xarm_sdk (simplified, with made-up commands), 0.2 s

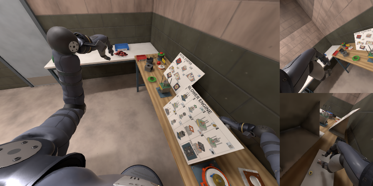R 554 -415 900, -3 34 -94, 83 54 17, 10, tips 15 29 124, 15 64 125, 6 43 74, -10 40 66, -21 39 60. L 539 299 1345, 50 -1 -87, -87 0 -50, 17, tips 15 -27 123, 23 -54 125, 5 -66 125, -10 -41 61, -22 -40 55. Base. Camera 127 22 1555, 66 19 -72, 27 -96 0
right.set_servo_cartesian([553.6, -414.6, 900.1, 169.8, -17.1, 126.1])
right.set_gripper_position(84)
right.move_thumb(15.3, 29.0, 124.1)
right.move_index(15.1, 63.6, 125.4)
right.move_middle(6.3, 43.5, 74.4)
right.move_ring(-9.6, 40.2, 66.4)
right.move_little(-21.3, 39.1, 59.8)
left.set_servo_cartesian([539.0, 299.0, 1344.6, -150.2, -0.2, -90.3])
left.set_gripper_position(155)
left.move_thumb(15.3, -27.3, 123.3)
left.move_index(22.9, -53.6, 124.6)
left.move_middle(4.5, -65.9, 125.5)
left.move_ring(-9.8, -41.4, 60.7)
left.move_little(-21.5, -39.6, 55.4)
base.move(0.0, 0.0, 0.0)

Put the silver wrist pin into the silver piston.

right.set_servo_cartesian([556.2, -428.5, 902.9, 172.5, -16.7, 125.3])
right.set_gripper_position(81)
right.move_thumb(15.2, 29.1, 124.9)
right.move_index(15.6, 64.1, 125.6)
right.move_middle(6.2, 43.4, 74.9)
right.move_little(-20.6, 38.9, 59.4)
left.set_servo_cartesian([539.3, 299.0, 1344.7, -150.2, -0.2, -90.3])
left.set_gripper_position(156)
left.move_thumb(15.8, -27.9, 123.3)
left.move_ring(-9.9, -41.4, 59.9)
left.move_little(-21.2, -39.5, 55.5)
